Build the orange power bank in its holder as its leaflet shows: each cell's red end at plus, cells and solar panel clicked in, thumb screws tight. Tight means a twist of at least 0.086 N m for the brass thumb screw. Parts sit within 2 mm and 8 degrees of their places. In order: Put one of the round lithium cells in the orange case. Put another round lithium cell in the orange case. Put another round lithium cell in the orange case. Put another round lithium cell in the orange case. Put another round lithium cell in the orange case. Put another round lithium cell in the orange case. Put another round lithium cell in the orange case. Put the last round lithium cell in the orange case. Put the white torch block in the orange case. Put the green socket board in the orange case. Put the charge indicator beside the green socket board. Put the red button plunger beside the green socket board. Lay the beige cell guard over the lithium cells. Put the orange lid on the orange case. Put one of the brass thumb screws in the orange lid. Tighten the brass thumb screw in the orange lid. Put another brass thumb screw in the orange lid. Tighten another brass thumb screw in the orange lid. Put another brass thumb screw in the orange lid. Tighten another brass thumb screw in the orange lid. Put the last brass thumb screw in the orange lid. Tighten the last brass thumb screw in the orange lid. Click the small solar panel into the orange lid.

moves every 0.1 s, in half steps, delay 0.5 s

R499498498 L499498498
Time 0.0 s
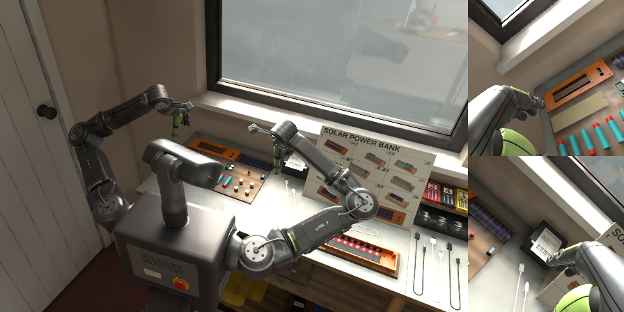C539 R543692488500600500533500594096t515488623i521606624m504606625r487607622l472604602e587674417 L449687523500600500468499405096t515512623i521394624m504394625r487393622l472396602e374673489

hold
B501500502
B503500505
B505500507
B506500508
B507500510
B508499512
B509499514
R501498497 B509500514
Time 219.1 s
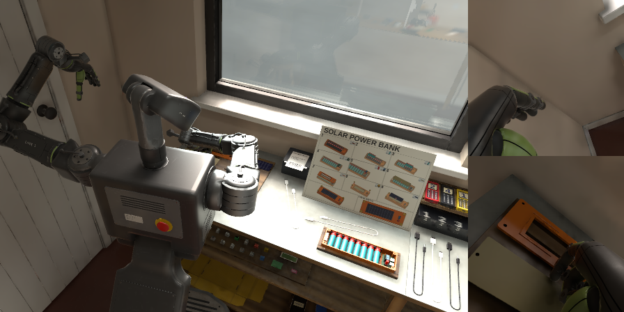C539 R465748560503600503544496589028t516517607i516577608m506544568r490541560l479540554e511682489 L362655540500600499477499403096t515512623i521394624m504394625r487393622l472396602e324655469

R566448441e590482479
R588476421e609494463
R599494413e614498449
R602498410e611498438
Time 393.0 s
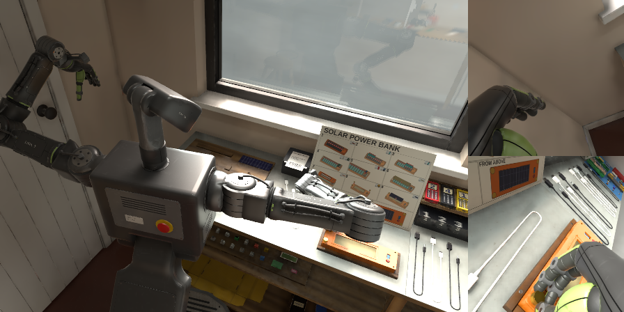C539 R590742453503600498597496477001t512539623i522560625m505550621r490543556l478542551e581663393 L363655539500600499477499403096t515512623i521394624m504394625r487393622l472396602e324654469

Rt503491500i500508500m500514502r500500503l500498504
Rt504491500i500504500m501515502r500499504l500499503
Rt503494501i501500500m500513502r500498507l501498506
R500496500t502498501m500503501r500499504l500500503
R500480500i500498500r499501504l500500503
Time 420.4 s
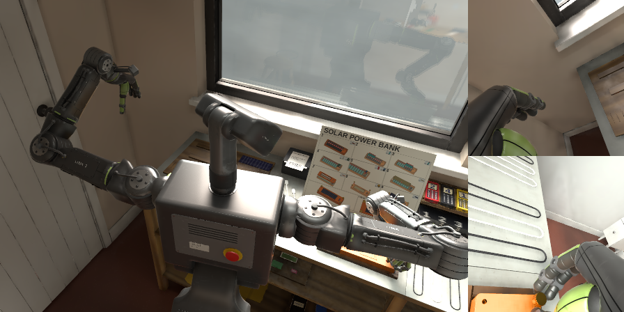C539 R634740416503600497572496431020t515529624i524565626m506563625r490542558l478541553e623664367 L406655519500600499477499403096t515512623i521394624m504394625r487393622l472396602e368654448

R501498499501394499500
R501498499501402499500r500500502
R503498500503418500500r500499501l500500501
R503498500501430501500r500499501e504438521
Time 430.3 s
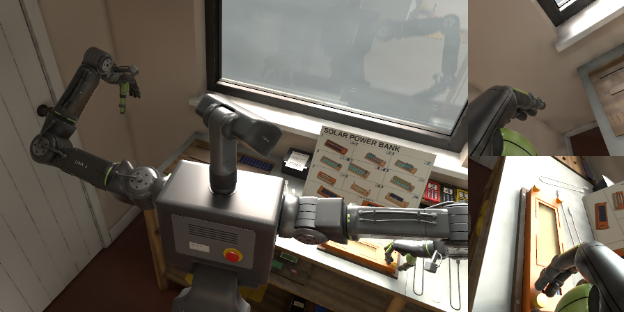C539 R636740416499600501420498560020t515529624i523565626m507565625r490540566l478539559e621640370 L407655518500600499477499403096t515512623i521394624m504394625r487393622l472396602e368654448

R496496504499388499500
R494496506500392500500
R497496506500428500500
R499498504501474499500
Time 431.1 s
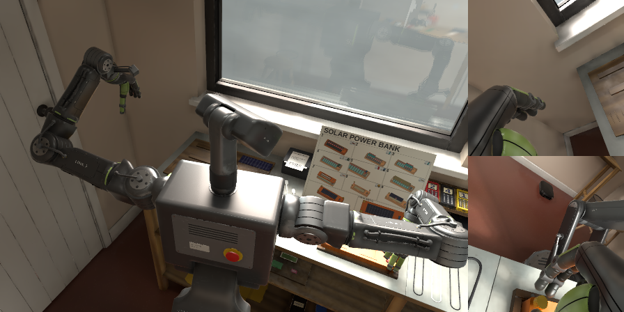C539 R635740417499600497440497420020t515529624i523565626m507565625r490540566l478539559e626665378 L406655518500600499477499403096t515512623i521394624m504394625r487393622l472396602e368654448

Rt500505500i500494500m500495500
R500498500500504500500t500505500i500501500m500495500
Rt500499500i500501500m500495500
R500498500500510500500t500499500m500495500
R500500500500546500500t500505498i500496499m500499499
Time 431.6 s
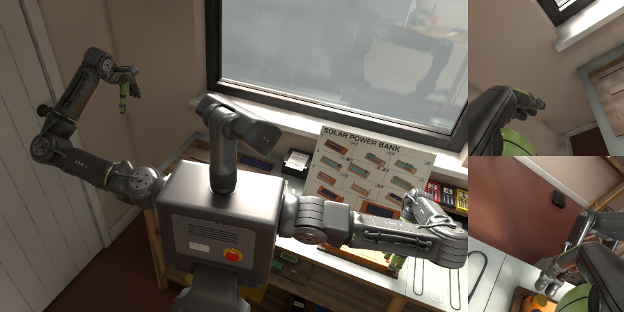C539 R635740417500600497441498419016t515531624i523562625m507563625r490540566l478539559e626665378 L407655518500600499477499403096t515512623i521394624m504394625r487393622l472396602e368654448

R501500499500584500500t501510498i499494499m499498498r500501498l500500499
R503498497500600500500t501511497i499494499m499498498r500500497l501500497
R500498497500604500500t502510497m500496498e494442483
R500498497500604500500t503510497i499494498r500500497
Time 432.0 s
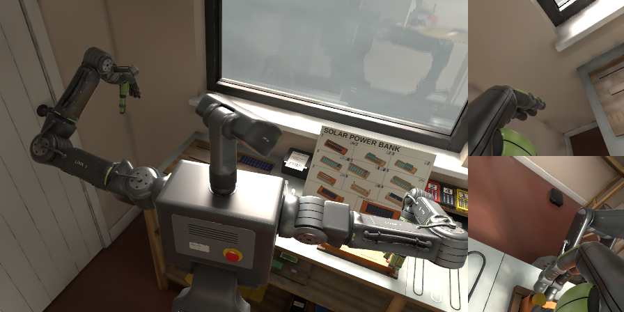C539 R635740417500600497439498421011t515533625i524561626m507558626r490540566l478539559e626665378 L406655518500600499477499403096t515512623i521394624m504394625r487393622l472396602e368654448

R500498497503606500500t504511497r500500497l500500498
R500498497501606499500i499494498l500500498
R499496499500606500500r500500497l500501498e477438469
R497498497500606500500m499497499l500501498
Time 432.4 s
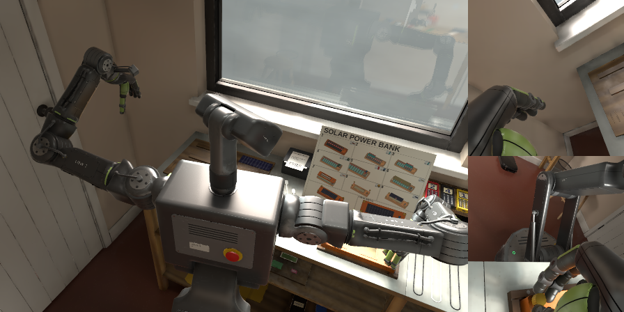C539 R636741417499600498405498470008t513536624i524559626m506557625r490540564l479540557e625656375 L407655518500600499477499403096t515512623i521394624m504394625r487393622l472396602e368654448

R497498497501604499500
R496498499501604499500r500501497l500501498
R496498499501604499500
R497498500501604501500
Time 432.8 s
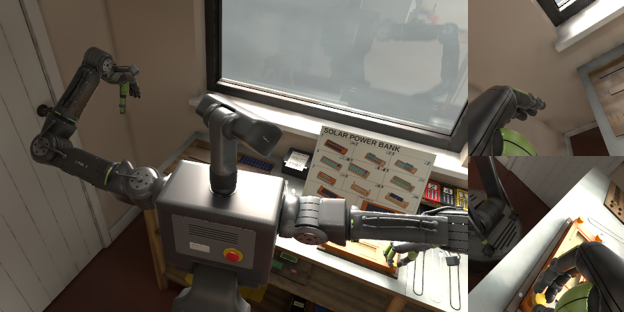C539 R636741416499600500411499546007t514536624i524559625m507557624r490540561l479540555e621642370 L407655518500600499477499403096t515512623i521394624m504394625r487393622l472396602e368654448

R497498500501602501500i498493497m500498499r499501499l500501499
R493498499500598500500
R490500499499594501500e460558413
R493500501499594501500r500502499e477564444
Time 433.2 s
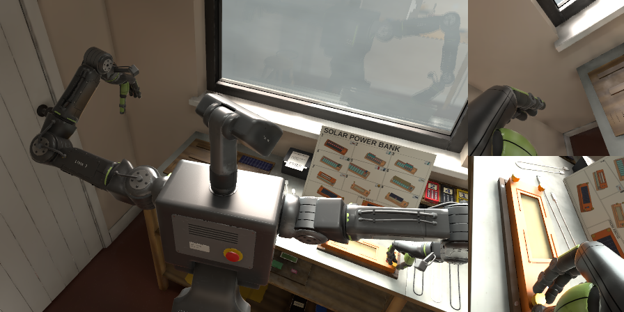C539 R636741416501600502469499595007t514536624i524559626m506556624r490541558l478541552e615632361 L407655518500600499477499403096t515512623i521394624m504394625r487393622l472396602e368654448

R494500506500598500500
R494500506500602500500
R496500507500604500500
R496500507499604499500
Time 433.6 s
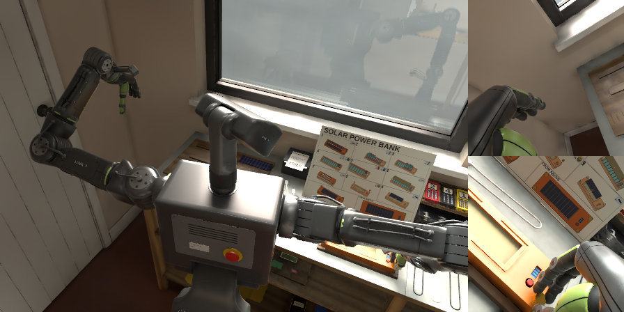C539 R635741415502600501543498590007t514536624i524559625m506556624r490542556l478542551e607639344 L406655518500600499477499403096t515512623i521394624m504394625r487393622l472396602e368654448

R499500507499604499500
R499500507497604500500
R500498506497604500500
R501498507499604499500
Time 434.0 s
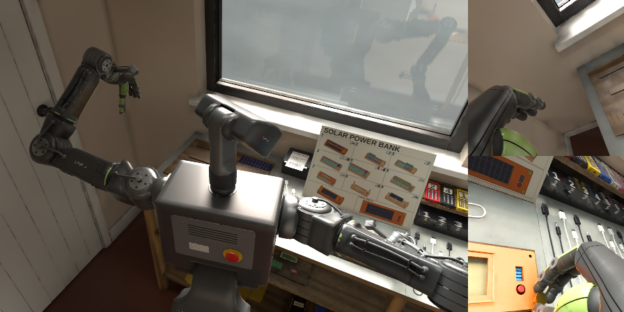C539 R634741415503600501593497537007t514537624i524560625m506557624r490543556l478542551e610654343 L406655518500600499477499403096t515512623i521394624m504394625r487393622l472396602e368654448

R503498506500604500500
R501498504500578500500t504510497i499491498m500498500
R500498503499536499500
R501498501
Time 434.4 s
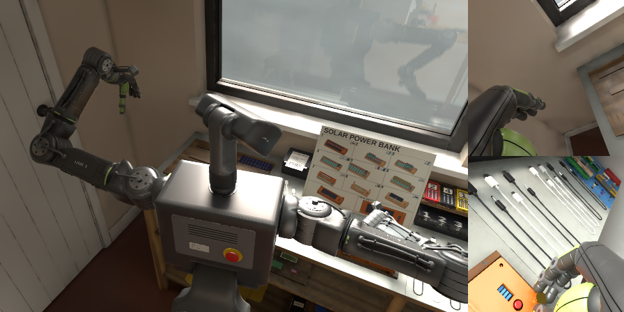C539 R634741415503600498592496461007t514537624i524560625m506557624r490543556l478542551e621661361 L406655518500600499477499403096t515512623i521394624m504394625r487393622l472396602e368654448

Rt504507498i498493498m501500500
hold
hold
hold
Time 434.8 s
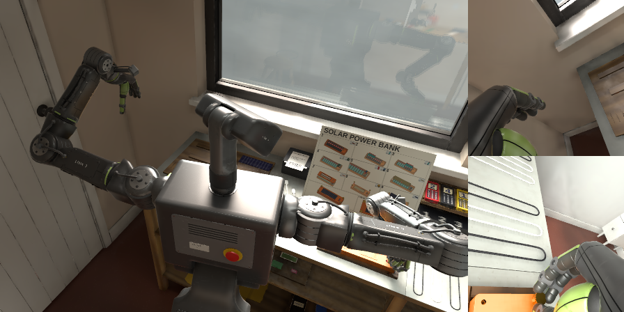C539 R634741416502600496551496414007t514536624i524560626m506557625r490543556l478542551e625663373 L407655519500600499477499403096t515512623i521394624m504394625r487393622l472396602e368654448

R503500503
hold
hold
Rt503508497i499492497m500499499
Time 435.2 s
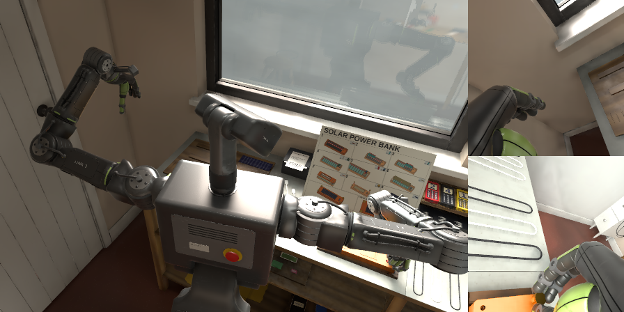C539 R634741416503600496550495414007t515536624i524560626m507557625r490543556l478542551e625663373 L406655518500600499477499403096t515512623i521394624m504394625r487393622l472396602e368654448

Rt501504499i499496499m500499500
R504498501500498500500t500499500i500501500m500501500
R504498501500496500500t500498500i500503500m500503500
R501498501500488500500t501496500i500505500m500505500
R500500500501452501500t501495500i500505500m500506500r500498502l500499502
R500500497501410501500i500503500m500506500r500499504l500499503e478494437
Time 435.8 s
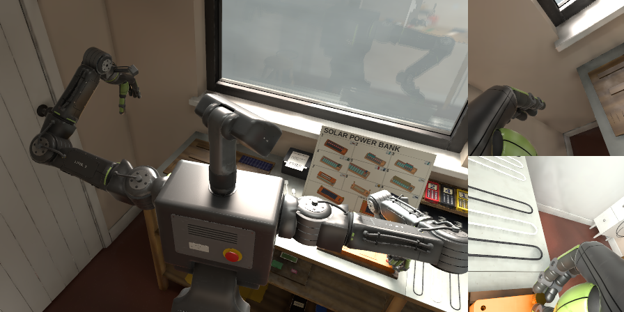C539 R634741416503600496550495414008t515536624i524559626m507557625r490543556l478542551e625663373 L406655518500600499477499403096t515512623i521394624m504394625r487393622l472396602e368654448

R499498496500390500500m500503500r500498507l501498505
R499498496501388499500i500499499l500499503e455482403
R500498497501386499500m500499500r500500504l501498504
R499498499500386500500r500500502
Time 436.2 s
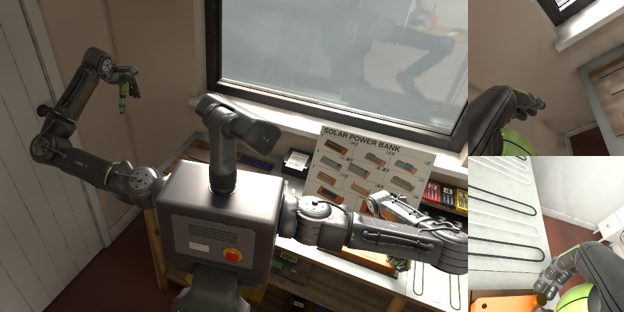C539 R635741416503600496564496423016t515532624i524564626m506562625r490543556l478542551e624663370 L406655519500600499477499403096t515512623i521394624m504394625r487393622l472396602e368654448

R500498497500388500500r500500502l501499503
R501498499503390500500
R501498499503394500500r500500502
R501498499501396501500r500499501l500500501
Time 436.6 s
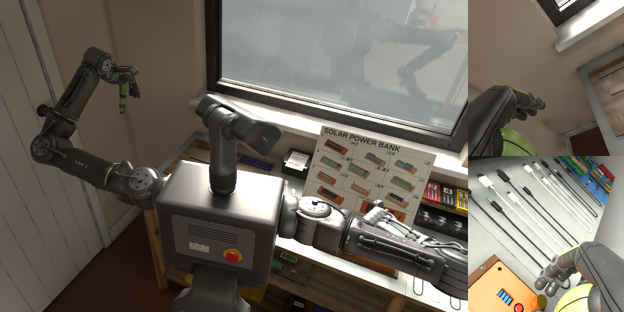C539 R635741416504600499600496495020t515529624i524564625m506565625r490541563l478540556e615658351 L406655518500600499477499403096t515512623i521394624m504394625r487393622l472396602e368654448

R503498500501402501500r500499501
R504500501501406501500
R503500503501406501500
R501500501501398501500
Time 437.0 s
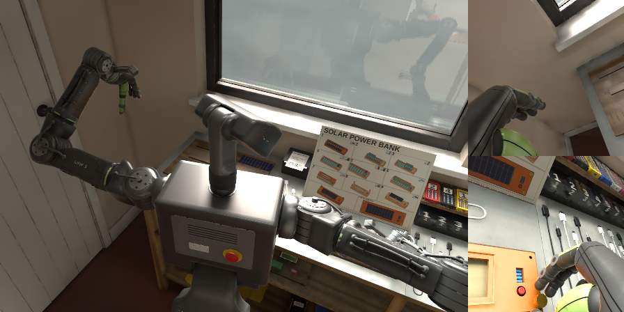C539 R635741415503600501571497570020t515529624i524564625m506564625r490541565l479539559e606645340 L406655518500600499477499403096t515512623i521394624m504394625r487393622l472396602e368654448

R501500501501392501500e539520558
R501500501499388501500
R500500503499388501500
R499500501499388501500
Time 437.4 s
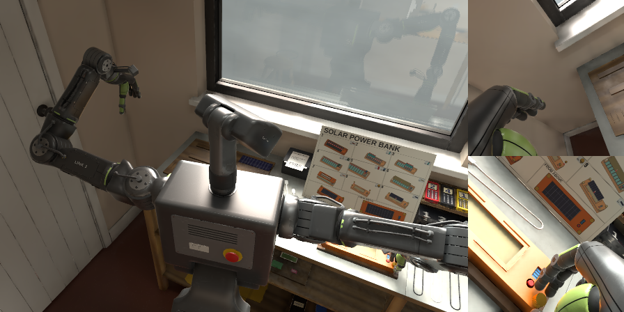C539 R636741416502600502506498600020t515529624i524564625m506564625r490540566l479539560e612633355 L406655518500600499477499403096t515512623i521394624m504394625r487393622l472396602e368654448

R499498501499388501500
R500498503500388500500
R499498504500388500500
R499498504500388500500
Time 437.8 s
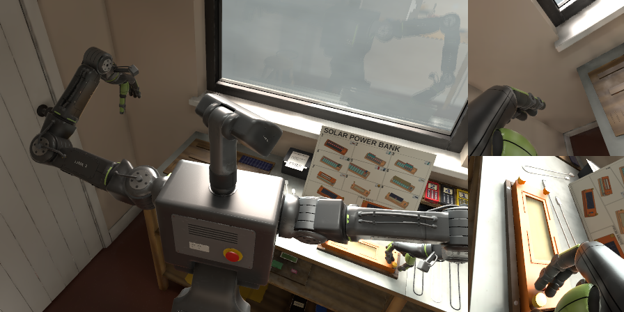C539 R636741416500600502429498571020t515529624i524564625m506564625r490540566l479539560e620639367 L407655518500600499477499403096t515512623i521394624m504394625r487393622l472396602e368654448

R499498504499388499500
R497498506499386499500
R497498506500400500500
R496498504500444500500
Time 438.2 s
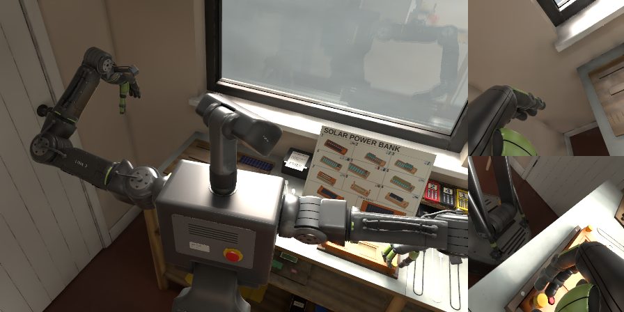C539 R636741417498600500400498494020t515529624i524564625m506564625r490540566l479539560e624653374 L407655518500600499477499403096t515512623i521394624m504394625r487393622l472396602e368654448

R497498503500482500500
R499498501
hold
hold
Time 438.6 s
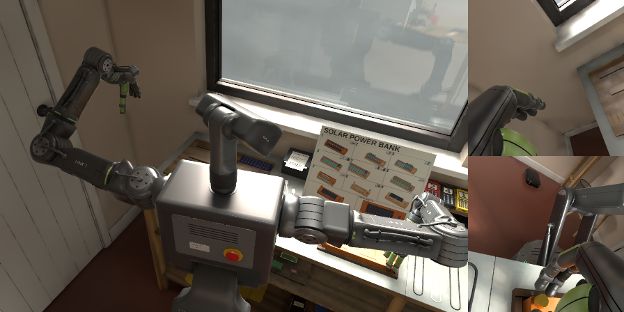C539 R636741417499600497435498424020t515529624i524564625m506564625r490540566l479539560e626664378 L407655518500600499477499403096t515512623i521394624m504394625r487393622l472396602e368654448

hold
R496498499
R496498499
hold
hold
